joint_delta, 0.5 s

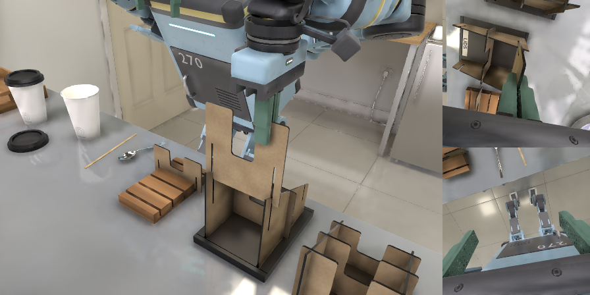R joints 146 7 -69 99 -54 106 -77, 298 24 331, 0 0 -100, 0 -100 0, 110. L joints -20 123 57 76 110 -103 -71, 508 473 255, 0 1 -100, 100 8 0, 2. Torso joints 422. Base. Camera 879 696 497, -66 -53 -53, -64 77 3

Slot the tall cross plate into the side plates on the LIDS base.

L473470481552485556518498 B500500500
